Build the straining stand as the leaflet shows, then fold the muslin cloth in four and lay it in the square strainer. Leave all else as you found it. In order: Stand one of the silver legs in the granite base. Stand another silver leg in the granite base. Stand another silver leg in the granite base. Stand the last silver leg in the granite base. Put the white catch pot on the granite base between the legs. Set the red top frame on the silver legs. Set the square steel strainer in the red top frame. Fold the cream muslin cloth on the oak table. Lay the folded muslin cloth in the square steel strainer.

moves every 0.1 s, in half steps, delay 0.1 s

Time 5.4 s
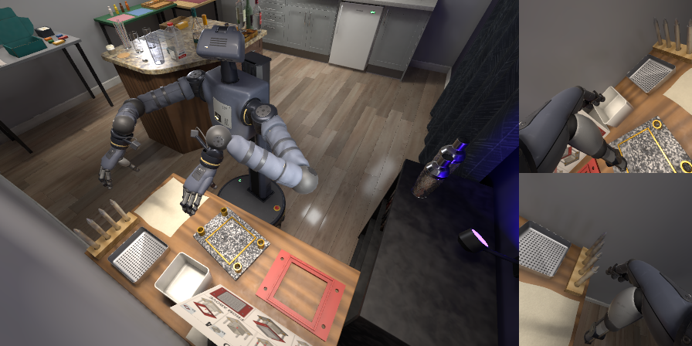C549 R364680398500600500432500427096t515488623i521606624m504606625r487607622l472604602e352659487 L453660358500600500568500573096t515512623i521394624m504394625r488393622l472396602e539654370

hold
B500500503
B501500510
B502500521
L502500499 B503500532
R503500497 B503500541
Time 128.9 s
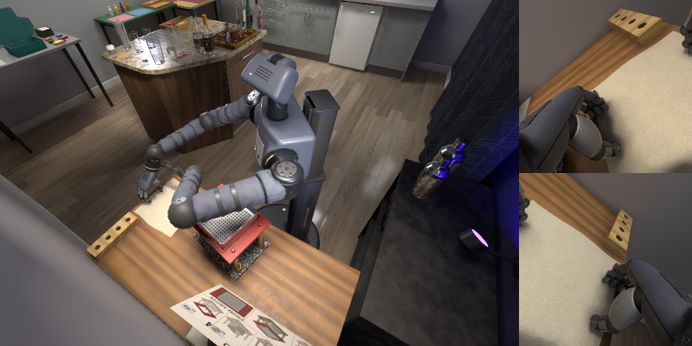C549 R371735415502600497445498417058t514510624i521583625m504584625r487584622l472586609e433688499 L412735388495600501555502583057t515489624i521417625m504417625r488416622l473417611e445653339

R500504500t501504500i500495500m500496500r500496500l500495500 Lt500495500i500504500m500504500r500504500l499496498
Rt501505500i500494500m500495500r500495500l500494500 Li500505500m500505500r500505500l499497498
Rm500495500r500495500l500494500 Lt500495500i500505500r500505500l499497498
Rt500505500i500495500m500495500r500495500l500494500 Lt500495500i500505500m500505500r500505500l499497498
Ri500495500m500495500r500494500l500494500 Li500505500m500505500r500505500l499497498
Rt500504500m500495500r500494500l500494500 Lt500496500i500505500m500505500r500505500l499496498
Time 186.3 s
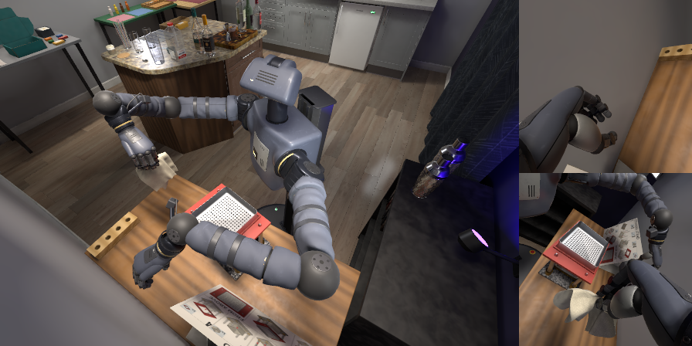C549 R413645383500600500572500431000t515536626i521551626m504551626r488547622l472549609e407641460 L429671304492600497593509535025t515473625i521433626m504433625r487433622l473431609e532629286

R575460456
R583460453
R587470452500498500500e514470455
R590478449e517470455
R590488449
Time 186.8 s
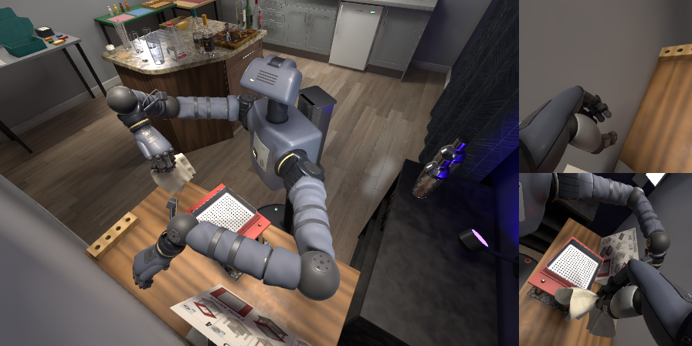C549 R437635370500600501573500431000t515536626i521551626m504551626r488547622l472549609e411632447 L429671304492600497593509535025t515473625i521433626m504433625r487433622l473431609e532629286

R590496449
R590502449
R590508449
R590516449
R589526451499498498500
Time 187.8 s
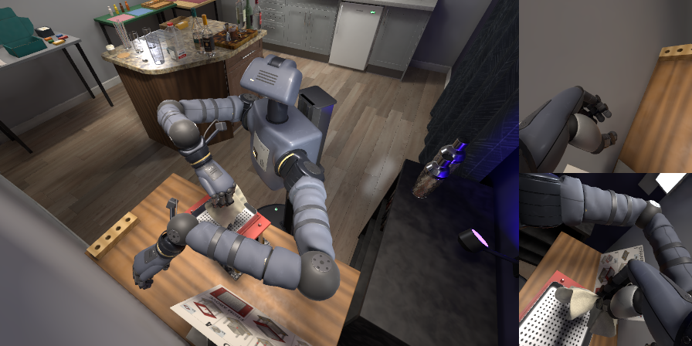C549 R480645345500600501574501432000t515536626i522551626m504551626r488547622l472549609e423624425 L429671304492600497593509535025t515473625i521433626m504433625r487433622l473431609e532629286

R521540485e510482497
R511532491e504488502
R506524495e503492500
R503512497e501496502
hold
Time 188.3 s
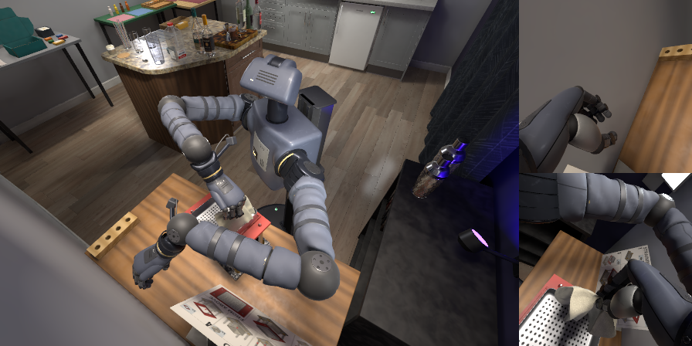C549 R484654342500600500574500432000t515536626i522551626m504551626r488547622l472549609e426619424 L429671304492600497593509535025t515473625i521433626m504433625r487433622l473431609e532629286

R500500500
hold
hold
hold
hold
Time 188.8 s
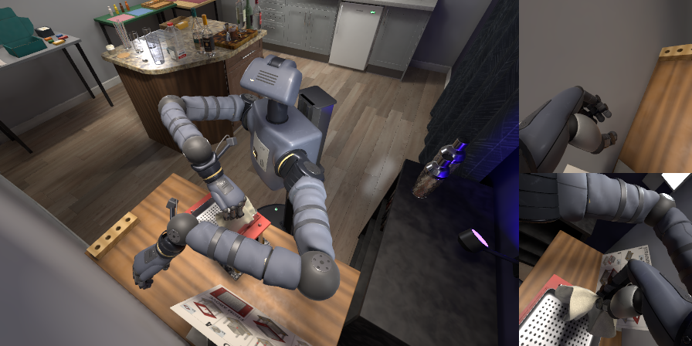C549 R485654342500600500573500432000t515536626i521551626m504551626r488547622l472549609e426619424 L429671304492600497593509535025t515473625i521433626m504433625r487433622l473431609e532629286

hold
hold
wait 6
R492510506e495494512
R483522514e486498521
R477532522
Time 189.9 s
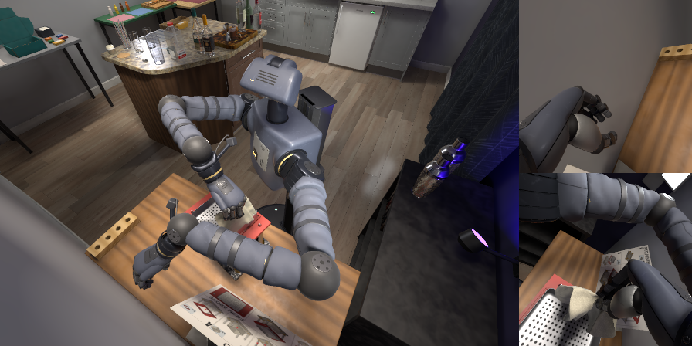C549 R484655342500600500573500432000t515536626i522551626m504551626r488547622l472549609e426618425 L429671304492600497593509535025t515473625i521433626m504433625r487433622l473431609e532629286

R473536524
R472538526
R471540524
R471540524
R472538526
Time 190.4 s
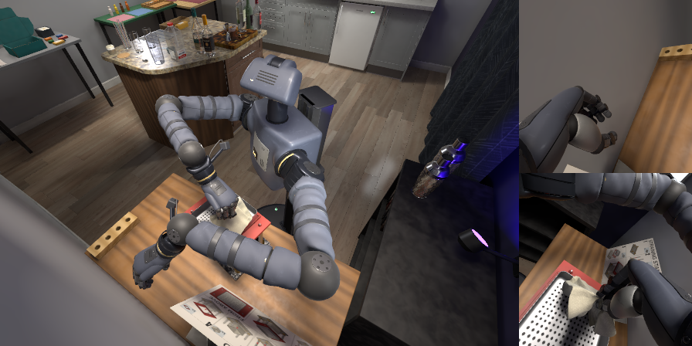C549 R477664348500600500573500432000t515536626i522551626m504551626r488547622l472549609e420623432 L429671304492600497593509535025t515473625i521433626m504433625r487433622l473431609e532629286

R472538526
R473538524e481518531
R477534522e484516528
R478532521e486518524
R480530519e486518524
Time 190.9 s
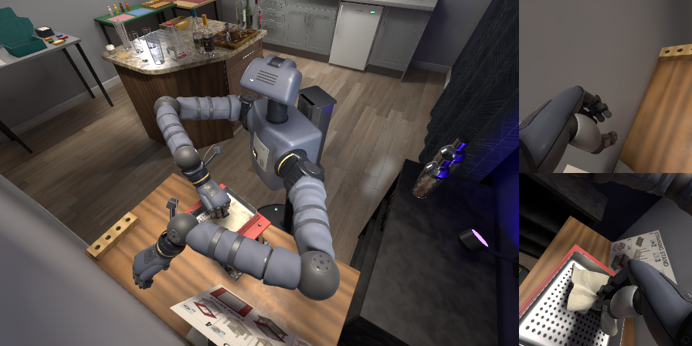C549 R470674354500600500573500432000t515536626i521551626m504551626r488547622l472549609e414629439 L429671304492600497593509535025t515473625i521433626m504433625r487433622l473431609e532629286

R478528518e488518523
R480530519e489518522
R481528518e489518522
R484524515e491514520
R487520513
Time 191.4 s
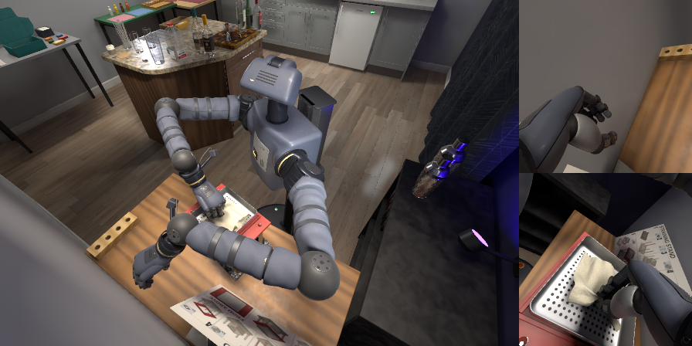C549 R464682359500600500573500432000t515536626i521551626m504551626r488547622l472549609e411634445 L429671304492600497593509535025t515473625i521433626m504433625r487433622l473431609e532629286

hold
R497502503
R500500500
hold
Rr500501499
Rt501512496i499496498m500498498r500504500l499504500
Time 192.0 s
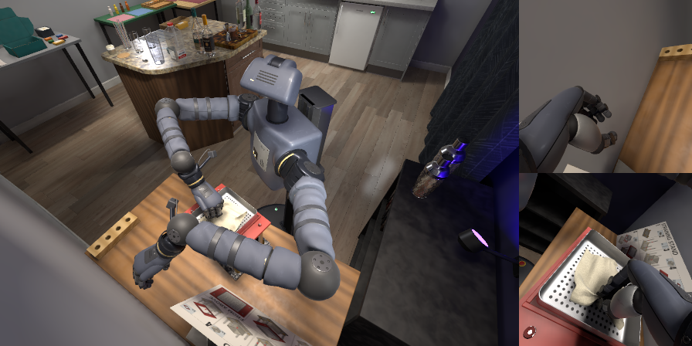C549 R463685361500600500573500432000t515536626i521551626m504551626r488546622l472549609e410636447 L429671304492600497593509535025t515473625i521433626m504433625r487433622l473431609e532629286

Rt501502498i500506500m500506499r500508500l499508500
Rt501495499i500512501m500511500r500517502l499515501
Rt501494499i500514500m500511500r500513501l500510500
Ri500511499r500508499
Rt500497500i500504499m500502500l501504499
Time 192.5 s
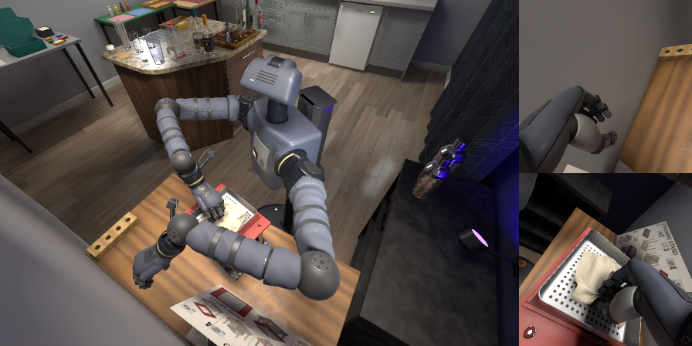C549 R463685361500600500573500432017t515531624i521562626m504563625r488563622l472562610e410636447 L429671304492600497593509535025t515473625i521433626m504433625r487433622l473431609e532629286

hold
hold
R500498500501500502500
R500494503504500505500t500501500
R501488504512500511500
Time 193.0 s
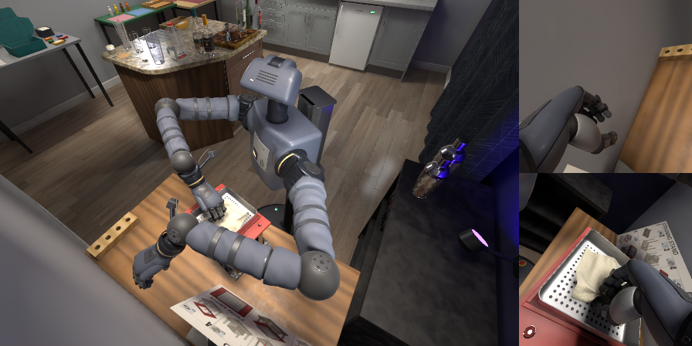C549 R463685361499600501573501432018t515530624i521563625m504563626r488563621l472566609e410635447 L429671304492600497593509535025t515473625i521433626m504433625r487433622l473431609e532629286

R501484504515500516500
R502482509519500520500
R503484513522500523500
R503490513518500522500
R503498513513500515500
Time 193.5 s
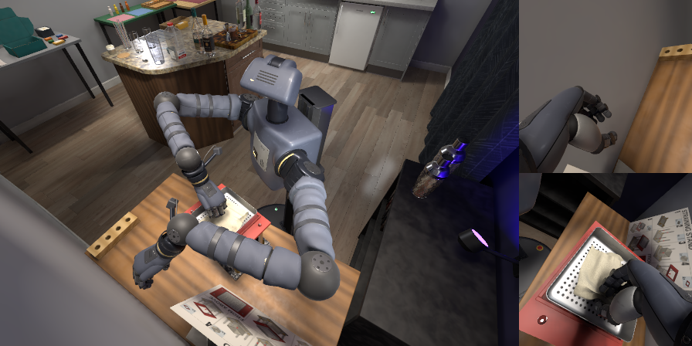C549 R462681364483597516571524434017t515531624i521563625m504563626r488563621l472566609e415625441 L429671304492600497593509535025t515473625i521433626m504433625r487433622l473431609e532629286

R500510510e508486494
R499518506500500500500
R500522503496500495500
R500518500496500495500
R502494499495500494500
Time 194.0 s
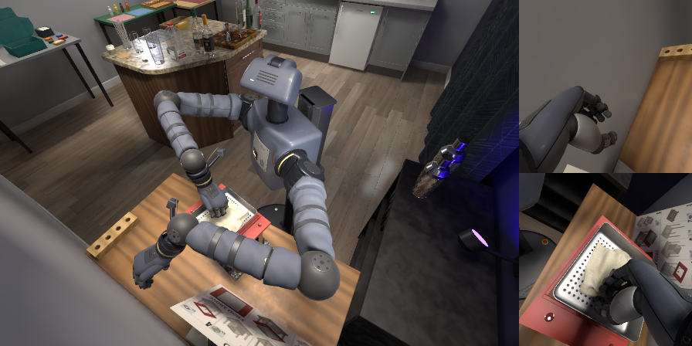C549 R462684365480596519571527435017t515531624i521563625m504563626r488563621l472566609e416624440 L429671304492600497593509535025t515473625i521433626m504433625r487433622l473431609e532629286

R504468499495500494500
R511452501494500492500
R517446499491500492500
R518458500494500492500e502486509
R516474500496500495500
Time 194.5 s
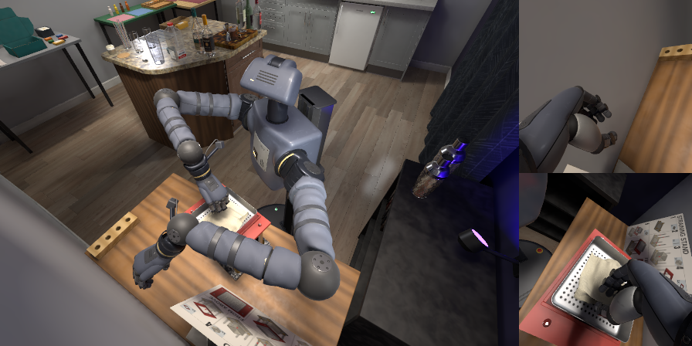C549 R465675365486598513572519433017t515531624i521563625m504563626r488563621l472566609e415623442 L429671304492600497593509535025t515473625i521433626m504433625r487433622l473431609e532629286

R507488499
R502496499499500498500
hold
hold
R509504505497500497500
